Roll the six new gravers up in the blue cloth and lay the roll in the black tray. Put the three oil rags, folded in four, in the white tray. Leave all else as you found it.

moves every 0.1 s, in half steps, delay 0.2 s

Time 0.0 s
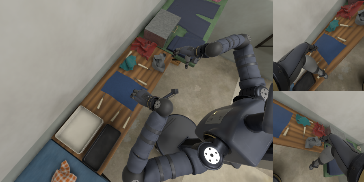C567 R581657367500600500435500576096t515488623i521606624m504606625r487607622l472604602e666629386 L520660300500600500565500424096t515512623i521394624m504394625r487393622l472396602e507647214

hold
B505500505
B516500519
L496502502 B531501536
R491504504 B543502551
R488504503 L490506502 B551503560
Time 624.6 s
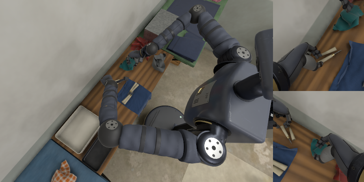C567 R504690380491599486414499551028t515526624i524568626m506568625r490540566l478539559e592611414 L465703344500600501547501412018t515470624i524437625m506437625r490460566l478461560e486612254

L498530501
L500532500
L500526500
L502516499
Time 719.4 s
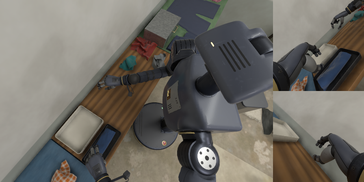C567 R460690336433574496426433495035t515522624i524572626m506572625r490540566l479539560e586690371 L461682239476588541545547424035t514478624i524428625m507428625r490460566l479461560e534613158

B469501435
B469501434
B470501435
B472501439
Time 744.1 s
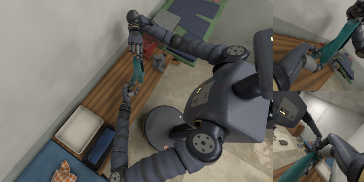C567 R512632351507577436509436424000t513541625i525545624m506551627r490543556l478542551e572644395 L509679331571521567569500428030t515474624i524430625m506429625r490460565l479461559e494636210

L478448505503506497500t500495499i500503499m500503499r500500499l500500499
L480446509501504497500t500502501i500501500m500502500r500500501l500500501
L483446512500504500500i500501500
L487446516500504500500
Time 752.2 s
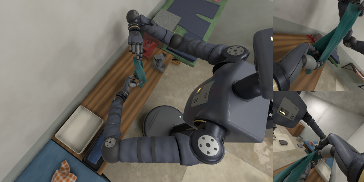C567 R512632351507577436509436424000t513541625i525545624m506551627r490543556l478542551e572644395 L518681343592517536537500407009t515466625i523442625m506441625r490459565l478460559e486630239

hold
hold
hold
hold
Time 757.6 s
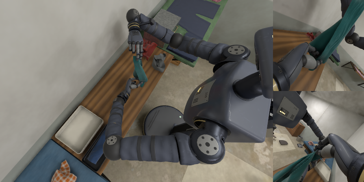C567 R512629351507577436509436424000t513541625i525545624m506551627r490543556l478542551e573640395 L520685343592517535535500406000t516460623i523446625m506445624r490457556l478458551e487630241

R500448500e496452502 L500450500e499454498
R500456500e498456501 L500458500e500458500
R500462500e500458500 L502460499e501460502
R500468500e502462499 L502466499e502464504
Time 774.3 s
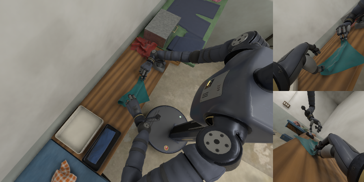C567 R526707359464567435468426441000t513542625i525546624m506551627r490543556l478542551e614662381 L508690307476581554533559426049t515485624i524421625m506421625r490460566l479461559e503623199

L541502485526494511500
L544506486524496511500t500503500i500497500m500498500
L549512488525496513500t500502500
L556522489528494514500t500502500i500498500m500498500
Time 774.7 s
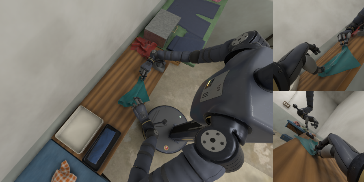C567 R526707359464567435468426441000t513542625i525546624m506551627r490543556l478542551e614662381 L517690303467566567529575440055t515488624i524418625m506418625r490460566l479461559e508630199

L564532492528494514500
L569538494528494514500t500502500i500498500m500498500e543578545
L567540495526492515500m500498500e548576547
L561540496523494512500t500503500i500498500m500498500
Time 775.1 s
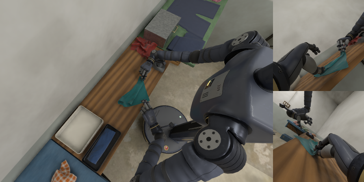C567 R526707359464567435468426441000t513542625i525546624m506551627r490543556l478542551e614662381 L530696302458546578522589459059t515490624i524416625m506416625r490460566l479461559e516646206

L548532499517496510500t500502500
L532522499512496508500
L517512499
hold
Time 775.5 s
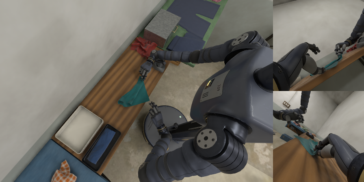C567 R526707359464567435468426441000t513542625i525546624m506551627r490543556l478542551e614662381 L541702301451531582516595473063t515493624i524414625m507414625r490460566l479461559e526657214

hold
L500500500500500500500
hold
L501502502t500499500
L499510507503500501500
L500516515505500502500i500501500
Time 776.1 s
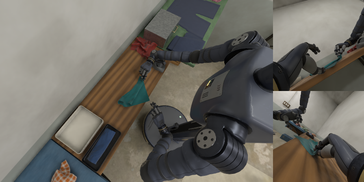C567 R526707359464567435468426441000t513542625i525546624m506551627r490543556l478542551e614662381 L541702302451530582516595474063t515493624i524414625m507414625r490460566l479461559e527658214

L501522522509500505500t501495500i500503500m500503500r500500499
L498524527509500505500t500498500
L497524529509500505500t500495500i500503500
L496522532507500506500t500498500i500502500m500502500
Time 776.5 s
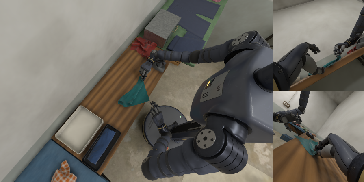C567 R526707359464567435468426441000t513542625i525546624m506551627r490543556l478542551e614662381 L541706305450525583513597479059t515490624i524416625m506416625r490460566l479461559e530662221

L494520533506500504500t500495500i500503500m500502500
L493516534t500498500i500503500m500503500r500500501
L494512531503500501500t500496500r500500501
L493508525t500491499i500505500m500505499r500500498l500499498
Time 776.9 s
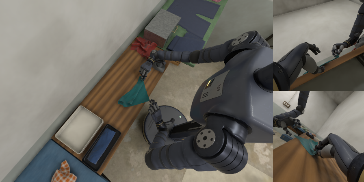C567 R526707359464567435468426441000t513542625i525546624m506551627r490543556l478542551e614662381 L540711313450518584510598484052t515486624i524419625m506418625r490460566l479461559e534666229

L492504517t500499500i500501500m500501500r500500499l500500501
L489502511t500494500i500504500m500504500r500500499l500500499
L491500508t500501500r500500501l500500501
L494500507t500497500i500502500m500501500
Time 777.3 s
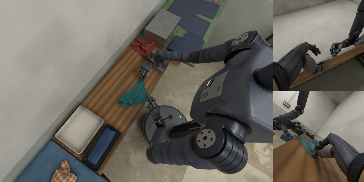C567 R526707359464567435468426441000t513542625i525546624m506551627r490543556l478542551e614662381 L538712317450517585509598485044t515481624i524423625m506422625r490460565l478461559e535667233

L497498503t501490498i500505499m500504499r500500499l501500499
L498496501t500497500i500504500m500505500r500500501l501500501
L498494501t500498500i500504500
Lt499502501i500503501m500504501r500500501l500500501
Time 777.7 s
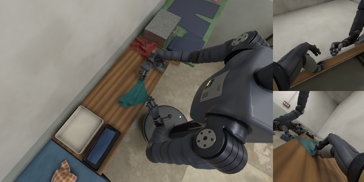C567 R526707359464567435468426441000t513542625i525546624m506551627r490543556l478542551e614662381 L537712319450518585509598485033t516475623i524427625m506426625r490460565l479461559e534667233

Lt500499500i500501500m500501500
Lt500492498i499503499m500503499r500500497l500500498
Lt501484496i499507498m500507497l501500497
L500498500t501480494i499509498m500509497r500500497
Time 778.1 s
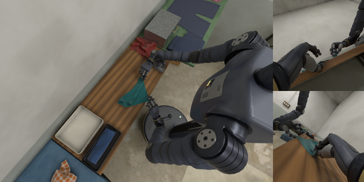C567 R526707359464567435468426441000t513542625i525546624m506551627r490543556l478542551e614662381 L537712319450518585509598485028t516474624i523431625m506430625r490460565l479461559e534667233

Lr500500497l501499497
Lt500492498i500505499m500505499r500500497
Lt498516505i501495502m500495503r500500502l500500503
Lt498515506i501496502m500497503r500500505
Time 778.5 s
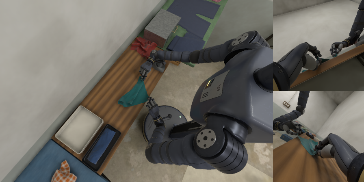C567 R526707359464567435468426441000t513542625i525546624m506551627r490543556l478542551e614662381 L537711319450518585509598485000t517455618i523440623m506439622r490460561l479460555e534667233

L499500498t499509504r500500504
L499502498t500502502i500501501m500501501
Lt500500501i500501500m500501500
Lt500493498i500504499m500505498r500500498l500500498
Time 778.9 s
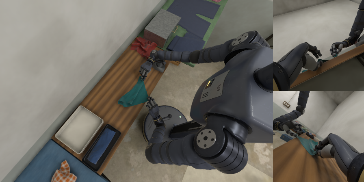C567 R526707359464567435468426441000t513542625i525546624m506551627r490543556l478542551e614662381 L537711318450518585509598485014t516465623i523436625m506436625r490460566l479461559e534667233

Lt501487496i499508498m499508497r500500497
Lt501489496i499506498m500506498l501500497
Lt500495499r500500497
Lt499513504i501497502m501496503r500500502l500500502
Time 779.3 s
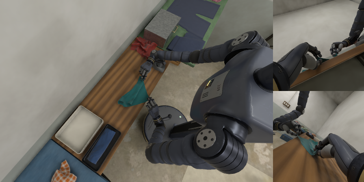C567 R526707359464567435468426441000t513542625i525546624m506551627r490543556l478542551e614662381 L537712318450518585509598485000t516456621i523442624m506443623r490460563l479461557e534667233

Lt498515504i501496502m500495503l500500502
Lt499513503i501497502r499499503
Lt499506501m500499500r500500502l500500501
Lt500498501i500505500m500505500r500500501l500500501
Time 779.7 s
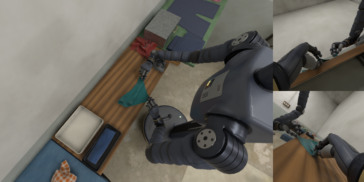C567 R526707359464567435468426441000t513542625i525546624m506551627r490543556l478542551e614662381 L537711319450517585509598485011t515464624i524438626m506438626r490460565l479461558e534667233

L498504501t500497501i500507500m500506500
L498506501t500496500i500507499m500506499
Lt500496500i500507499m500506499
Lt500496500i500507500m500506500
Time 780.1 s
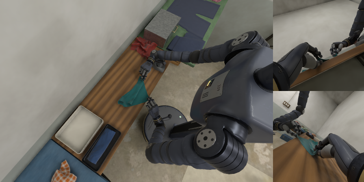C567 R526707359464567435468426441000t513542625i525546624m506551627r490543556l478542551e614662381 L537712319450518585509598485002t515461624i524444626m506444626r490460566l479461559e534667233

hold
Lt500499500i499507499m500506500
L498500501t500497499i498504499m500503499
Lt501488496i498506498m499506497r500500499l500500499
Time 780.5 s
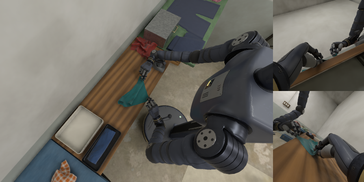C567 R526707359464567435468426441000t513542625i525546624m506551627r490543556l478542551e614662381 L537712319450518585509598485000t515460625i525449626m507448627r490460566l479461559e534667233

R502498499 L502498499t501480492i497508496m498510494r500500497l500500497
R505496496 L507496495t502479492i498508497l501500497
R506494493 L509494492t501487495i499504498m500507496r500500497
R507492491 L513492490t501490497i499504499m501506497r500500497l501499498
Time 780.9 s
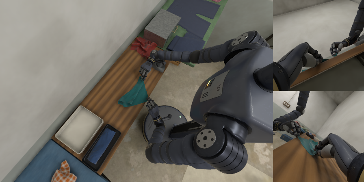C567 R527706358464567435468426441000t513542625i525546624m506551627r490543556l478542551e615662381 L538711318450518585509598485000t515456624i524451625m505449626r490460563l479461557e534667233

R507494491 L513490490l500500498
R505494491 L510492493r500500497l500500498
L507496495503500501500r500500497l500500498
R502498499 Ll500499498
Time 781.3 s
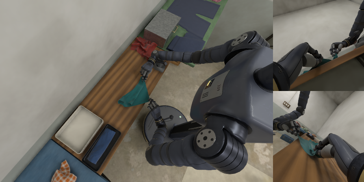C567 R528705357464567435468426441000t513542625i525546624m506551627r490543556l478542551e618663380 L540710316450518585509598485000t515456624i524451625m506449626r491460560l479461555e534666230

L500500500500500500500r500499498l500499498
hold
Lr499499498l500499499
R501500497 L504502498r499499499l500499499
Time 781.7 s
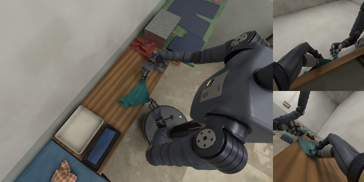C567 R528705357464567435468426441000t513542625i525546624m506551627r490543556l478542551e618663380 L540710316449517585509599486000t515456624i525451625m506449626r491459558l479459552e534667230

R504500494 L507508497
R508500492 L510514493r500498499
R509500492 L513516490
R509500490 L515516489
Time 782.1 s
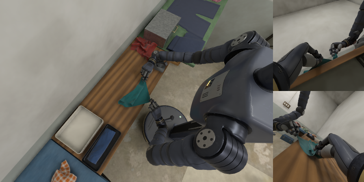C567 R529705356464567435468426441000t513542625i525546624m506551627r490543556l478542551e620663380 L541711315450517585509599486000t515456624i525451625m506449626r490458557l478458551e536667231

R507500491 L512514493
R505500496 L507508495
R502500499
hold
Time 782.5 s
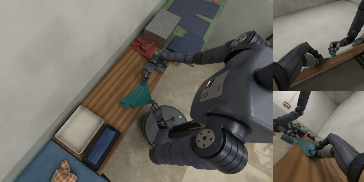C567 R530705354464567435468426441000t513542625i525546624m506551627r490543556l478542551e622663380 L544714313450517585509599486000t515456624i525451625m506449626r490457556l478458551e539669232

L500500500
hold
Lt500492497i498504498m499505497
L500502500t500498498i499500499m500501498r500502503l500501501
Lt500505500i499496500m500496499r500501505l501502506
Lt500507500i501492501m500495499r500502506l500502505
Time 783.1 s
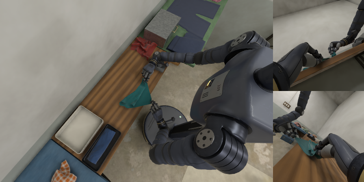C567 R530705354464567435468426441000t513542625i525546624m506551627r490543556l478542551e622663380 L544714313450517585509599486000t515456624i524450625m506448626r490458557l478459551e539669232

Lt499508501m500495500
Li500496500m500496500r500500502l500500502
Lt500501500i499500499m500499500r500500502
Lr500500502l501500502
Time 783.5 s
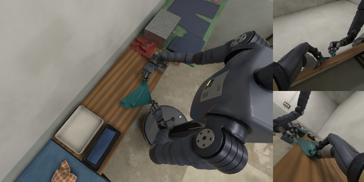C567 R530705354464567435468426441000t513542625i525546624m506551627r490543556l478542551e622663379 L544715313449517585509599486006t515464624i525443626m506443625r490459562l478461557e539669232

Lt500502500i500498500m500498500r500500502
Lt500502500i500497500r500500502l500500502
Lt500504500i500495500m500496500
L500502500t500503500l500500501
hold
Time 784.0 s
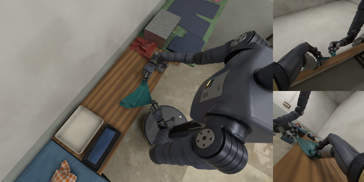C567 R530705354464567435468426441000t513542625i525546624m506551627r490543556l478542551e622663379 L544715313450517585509599486010t515466624i524441625m506441625r490459565l478461559e539669232

hold
Lt500503500i500497500m500497500
hold
L500502500
hold
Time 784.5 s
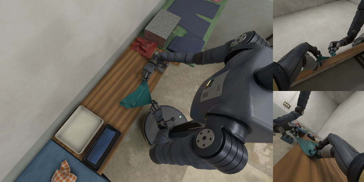C567 R530705354464567435468426441000t513542625i525546624m506551627r490543556l478542551e622663379 L544715313449517585509599486017t515469624i524437625m506437625r490459566l478461560e539669232

Lt500503500i500497500m500497500
hold
hold
hold
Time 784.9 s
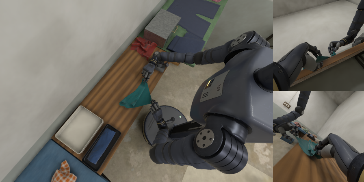C567 R530705354464567435468426441000t513542625i525546624m506551627r490543556l478542551e622663379 L544715313449517585509599486023t515472624i524434625m506434625r490459566l478461560e540669232

L500502500t500503500i500497500m500497500
hold
Li500498500
hold
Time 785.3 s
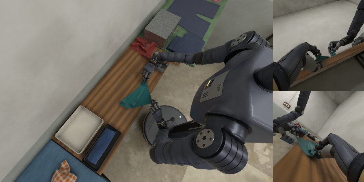C567 R530705354464567435468426441000t513542625i525546624m506551627r490543556l478542551e622663379 L544715313449517585509599486031t514476624i524430625m506430625r490459566l478461560e540669232

Lt501503500i500498500m500497500
hold
Li500498500m500498500
Lt500501500
hold
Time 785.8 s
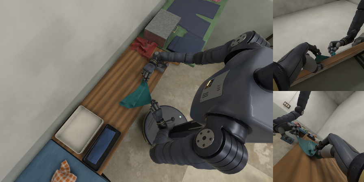C567 R530705354464567435468426441000t513542625i525546624m506551627r490543556l478542551e622663379 L544715314449517585509599486036t515478624i524428625m506428625r490459566l478461560e540669232

hold
L500498500t500503500i500497500m500498500
L500494500t500505500i500496500m500496500
L500492500t500505500i500495500m500495500
L500490500
L500490500t500504500i500496500m500496500
L500490500t500504500i500497500m500497500
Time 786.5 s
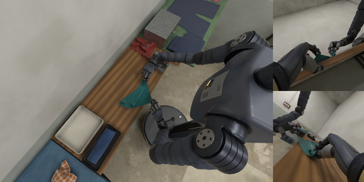C567 R530705354464567435468426441000t513542625i525546624m506551627r490543556l478542551e622663379 L544714314449517585509599486045t515483624i524423625m506423625r490459566l478461560e539668231

L502492499t500505500i500496500m500496500
L502494499
hold
hold
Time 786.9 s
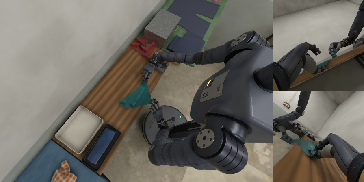C567 R530705354464567435468426441000t513542625i525546624m506551627r490543556l478542551e622663379 L544712314449517585509599486053t515487624i524419625m506419625r490459566l478461560e537668230

hold
L499510503i500499500m500499500
L500520504t500501500i500498500
L498520505m500499500
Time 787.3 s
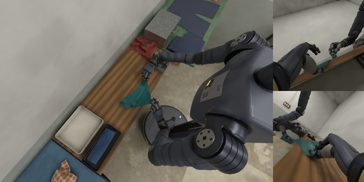C567 R530705354464567435468426441000t513542625i525546624m506551627r490543556l478542551e622663379 L544713314450517585509599486056t515489624i524418625m506418625r490459566l478461560e538668231

L495516504
L488508507
L481502512
L478500514
